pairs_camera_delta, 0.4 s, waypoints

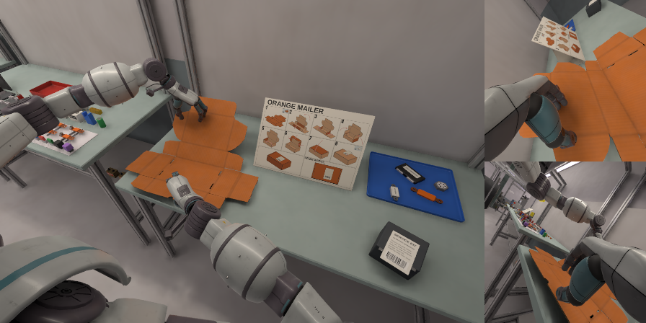R -236 116 869, -26 22 94, -43 -90 10, 40, tips 22 28 153, 30 89 154, 6 88 154. L -239 -207 1094, -3 60 80, -100 -6 1, 66, tips 22 -15 153, 30 -101 154, 6 -101 154. Base. Camera 772, -3 -71 -71

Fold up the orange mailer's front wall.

R: position x=-21 y=+30 z=+32 rotation rx=+1.8 ry=-1.8 rz=+0.0 grip=+1 thumb thumb_x=+0 thumb_y=-1 thumb_z=+0 index index_x=+0 index_y=+1 index_z=+0 middle middle_x=+0 middle_y=+0 middle_z=+0 | L: position x=+0 y=+0 z=+1 grip=+1 thumb thumb_x=+0 thumb_y=+0 thumb_z=+0 index index_x=+0 index_y=+0 index_z=+0 middle middle_x=+0 middle_y=+0 middle_z=+0 | base forward=+0 left=+0 turn_left=+0.0
